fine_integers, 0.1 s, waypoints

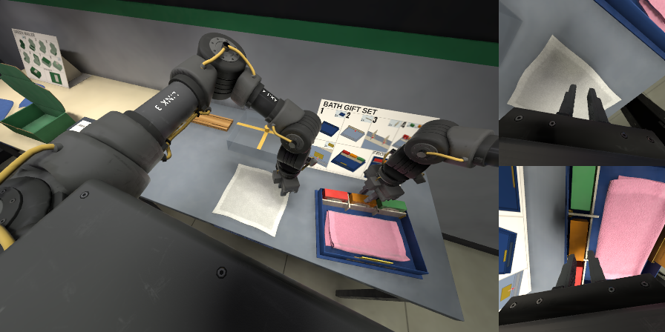R 554 -233 103, 0 1 -100, -84 -54 0, 22. L 450 51 103, 0 0 -100, -84 -54 0, 22. Base. Head 25 54. Camera 116 30 683, 53 25 -81, 42 -91 0
55419,-23262,10269,-27554,14992,56,2211,44969,5061,10302,27550,-15080,-11,2218,0,0,0,4356,9461

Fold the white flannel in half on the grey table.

55470,-23341,10192,-27678,14933,19,2211,44985,5023,10355,27659,-14937,-9,2218,429,9,534,4298,9461
